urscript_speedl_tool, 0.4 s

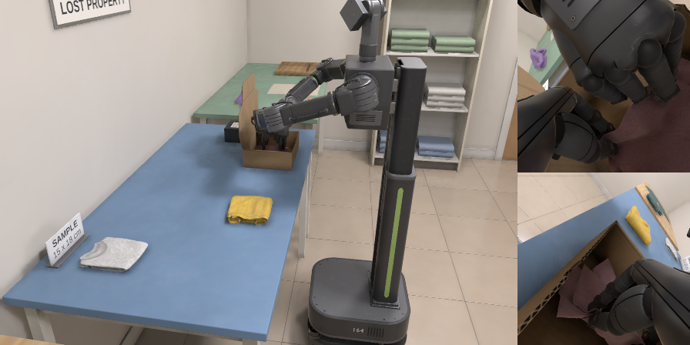R 99 765 1903, -13 99 2, -18 0 -98, 0, tips 12 29 106, 21 39 105, 4 40 106, -8 36 47, -18 35 43. L 17 768 1918, -12 99 1, -19 -1 -98, 0, tips 11 -29 105, 21 -40 105, 5 -42 107, -9 -36 47, -18 -35 43. Base. Camera 821, 0 42 91, 100 1 0

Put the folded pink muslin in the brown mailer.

speedl(in_tool([0.006, -0.050, 0.037, 0.00, 0.00, 0.00]), a=5) # right
rq_move(254) # right
set_thumb([0.000, 0.000, 0.000]) # right
set_index([0.000, 0.000, 0.000]) # right
set_middle([0.000, 0.000, 0.000]) # right
set_ring([0.000, 0.000, 0.000]) # right
set_little([0.000, 0.000, 0.000]) # right
speedl(in_tool([0.005, -0.051, 0.034, 0.00, 0.00, 0.00]), a=5) # left
rq_move(255) # left
set_thumb([0.000, 0.000, 0.000]) # left
set_index([0.000, 0.000, 0.000]) # left
set_middle([0.000, 0.000, 0.000]) # left
set_ring([0.000, 0.000, 0.000]) # left
set_little([0.000, 0.000, 0.000]) # left
set_base([0.000, 0.000, 0.000])
